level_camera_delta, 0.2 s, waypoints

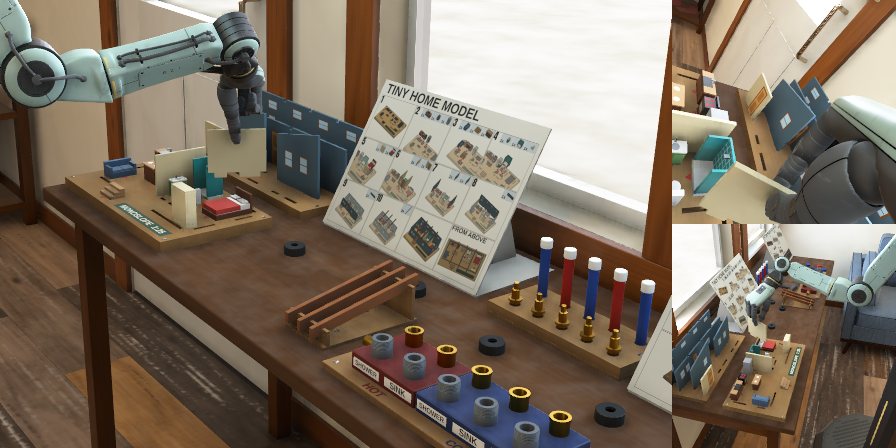R -181 567 1974, 1 99 14, 2 -14 99, 0, tips 19 46 148, 23 66 150, 8 54 76, -13 52 67. Base. Camera 721, 1 36 93, 100 -2 0

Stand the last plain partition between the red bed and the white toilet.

R486494495499482501500t501508498i501492497m500500500r500500500 B500500500
